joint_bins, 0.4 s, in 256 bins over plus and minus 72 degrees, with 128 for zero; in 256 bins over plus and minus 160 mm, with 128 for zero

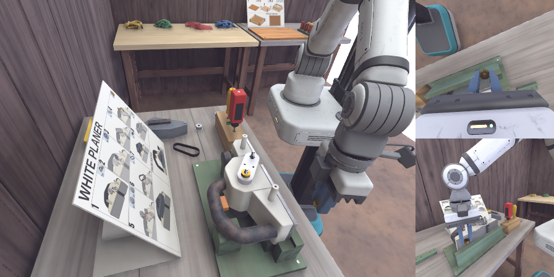R joints -76 36 90 0 55 78, 200 572 153, 0 0 -100, 4 100 0, 21. Torso joints 519. Base. Camera 444 856 537, 0 -78 -63, -100 -3 4

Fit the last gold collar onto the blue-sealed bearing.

137 111 139 127 135 108 1 128 128 128 128
